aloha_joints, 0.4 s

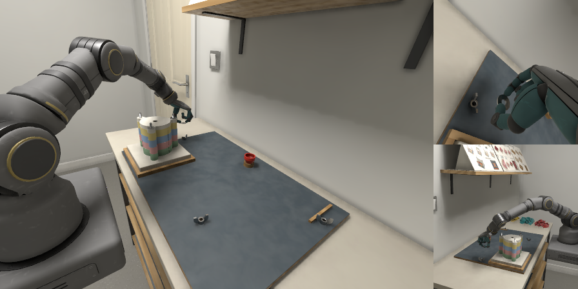R joints -45 56 4 56 -44 58 80, 528 372 98, -1 -5 -100, 97 -24 0, 9, tips 14 23 91, 15 53 92, 6 37 53. Torso joints 570. Base. Camera 169 -379 409, 53 72 -45, 82 -57 5
[-0.789, 0.973, 0.065, 0.980, -0.760, 1.019, 1.396, 0.11, 0.014, 0.023, 0.091, 0.015, 0.053, 0.092, 0.006, 0.037, 0.053, 0.570, 0.000, 0.000, 0.000]

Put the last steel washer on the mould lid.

[-0.943, 0.638, 0.066, 1.289, -0.741, 1.182, 1.559, 0.00, 0.015, 0.029, 0.088, 0.016, 0.047, 0.089, 0.006, 0.037, 0.053, 0.570, 0.000, 0.000, 0.000]
